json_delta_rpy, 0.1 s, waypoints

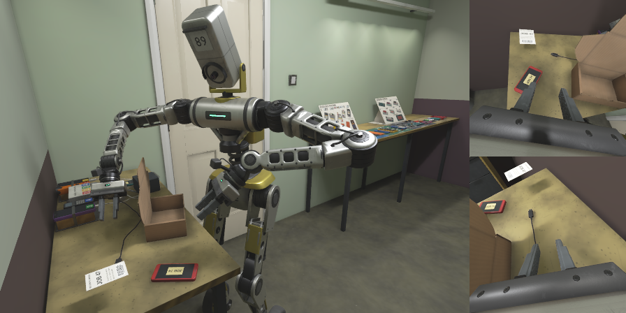R 470 -227 83, 49 50 -71, 71 -70 -1, 32. L 383 119 155, 54 -54 -64, -71 -71 0, 46. Base. Camera 892 573 523, -80 -52 -29, -53 85 -3

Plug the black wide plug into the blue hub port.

{"right": {"position": {"x": 32.5, "y": 79.6, "z": -10.0}, "rotation": {"roll": 1.0, "pitch": -1.3, "yaw": 8.1}}, "left": {"position": {"x": -0.1, "y": 0.3, "z": -0.3}, "rotation": {"roll": -0.1, "pitch": 0.0, "yaw": 0.0}}, "base": {"forward": 0.3, "left": -0.2, "turn_left": 0.1}}
